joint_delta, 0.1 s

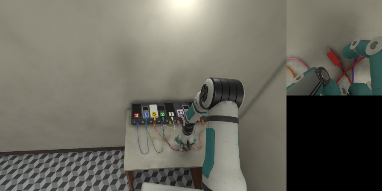R joints 2 48 112 -16 30 -23, 478 -51 28, -18 -13 -97, 80 56 -22, 39, tips 0 28 100, 30 -10 142, 16 22 108, -16 22 108, -30 -10 142. Torso joints 791. Base. Camera 25 196 922, 72 8 -69, 11 -99 0

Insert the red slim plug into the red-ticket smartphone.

R498524487494495503501t500500500i492502497m499501500r500500500l508502497
